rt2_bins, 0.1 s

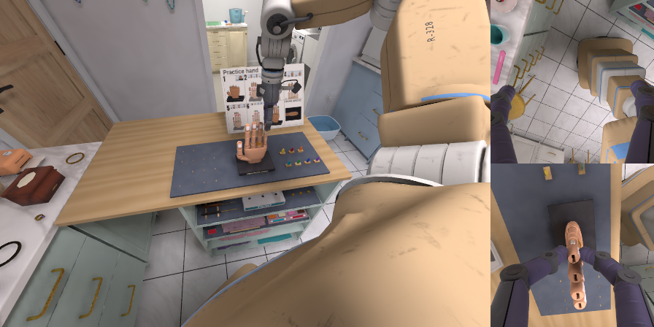R 394 -416 207, -1 0 -100, -77 64 0, 9, tips 0 -12 146, 0 14 146. L 305 298 336, 0 0 -100, 0 -100 0, 126, tips 0 75 146, 0 -74 147. Base. Head -40 48. Camera 80 -52 536, 51 -43 -74, -65 -76 0

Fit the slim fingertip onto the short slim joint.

0 128 128 126 128 128 128 255 128 128 128 128 128 128 128 128 128 128 128 128 0 128 128 128 128 128 128 128 128 128 128 128
